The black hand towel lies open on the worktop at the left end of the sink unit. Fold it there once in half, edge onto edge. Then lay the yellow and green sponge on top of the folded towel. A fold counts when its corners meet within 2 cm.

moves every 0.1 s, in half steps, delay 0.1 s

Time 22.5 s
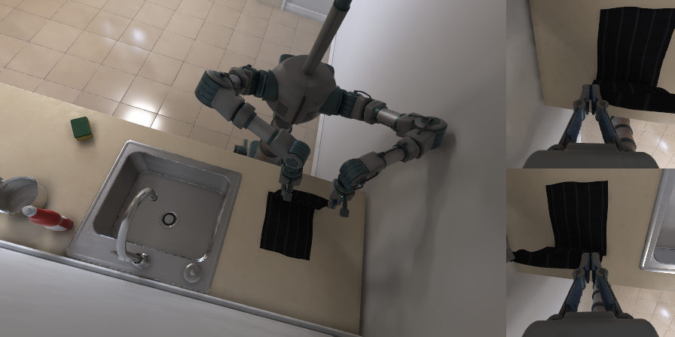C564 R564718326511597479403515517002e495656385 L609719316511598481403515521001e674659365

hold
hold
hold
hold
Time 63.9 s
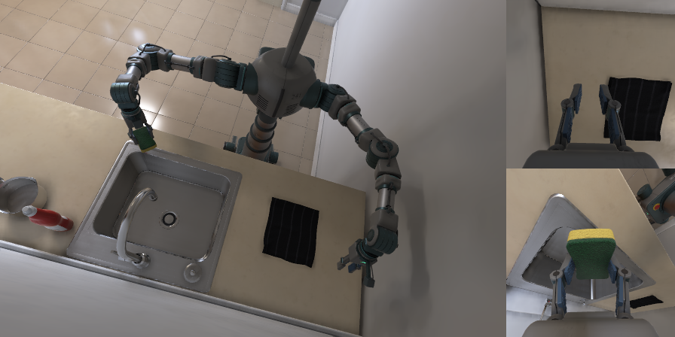C564 R431744385513597478585501553054e423718472 L620729262494596471403500523030e645683355

R627496471501492497500
R625496471499492498500
R623498472499492496500
R624498474501492496500
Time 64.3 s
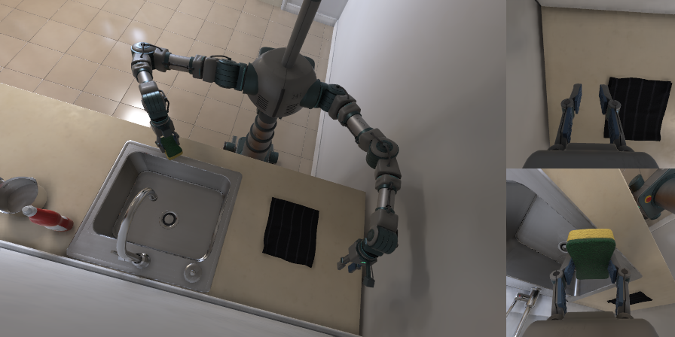C564 R457744378514597479581501558054e421708460 L620729262494596471403500523030e645683355

R626496473501492497500e501432407
R625496471499492498500e511422398
R623496472499494498500
R624498474499494498500
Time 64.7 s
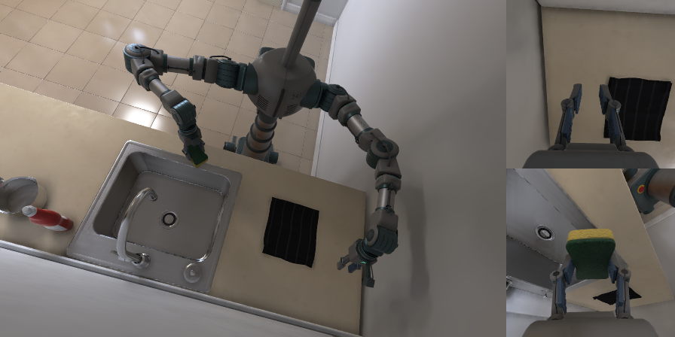C564 R484744371515597480578501563054e423692438 L620729262494596471403500523030e645683355

R623498472499492498500
R623496472499492498500e561438379
R623496472501492497500e573444383
R623498472501492496500e583456388
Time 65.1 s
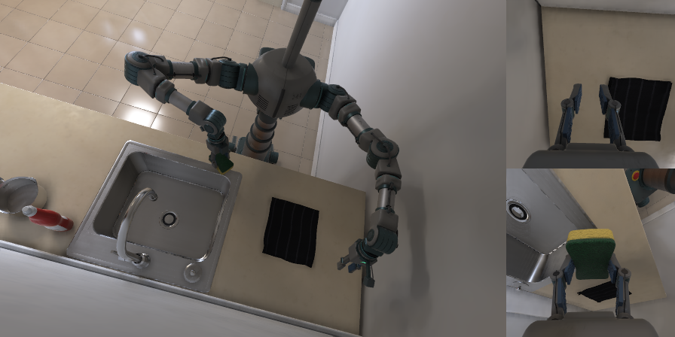C564 R507744365516597480575501566054e431681418 L620729262494596471403500523030e645683355

R622500462499492496500e591466394
R615500452499492498500
R608502437499494498500
R597504424499494498500
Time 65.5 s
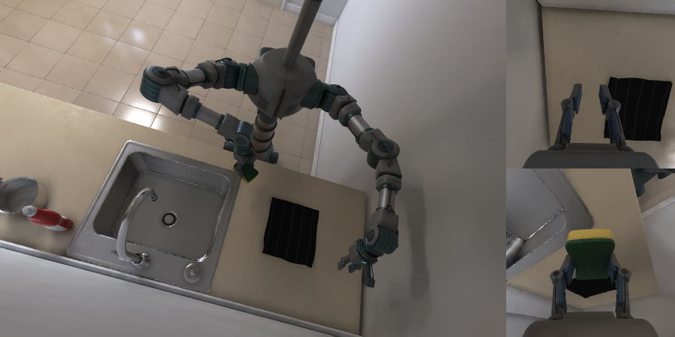C564 R533744356518597482571500571054e451673395 L620729262494596471403500523030e645683355

R590506416499492498500
R584508409499492496500
R581508406497492497500e593528444
R581508406497494499500
